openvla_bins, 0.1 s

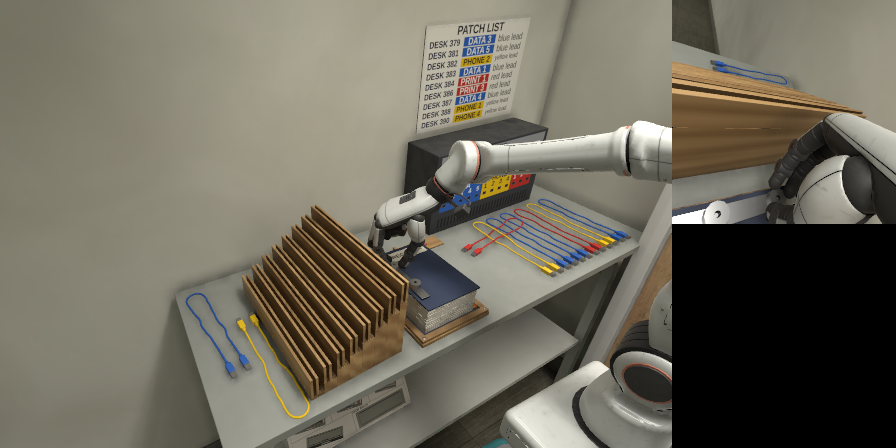R 142 89 954, 0 85 53, -98 -10 17, 14, tips 21 48 176, 33 83 177, 9 84 177, -15 61 80, -31 59 73. Base. Camera 705, -1 -85 -53

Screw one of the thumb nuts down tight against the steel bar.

128 128 128 129 143 138 1 128 128 128 128 128 128 128 128 128 128 128 128 128 128 128 128 128 128
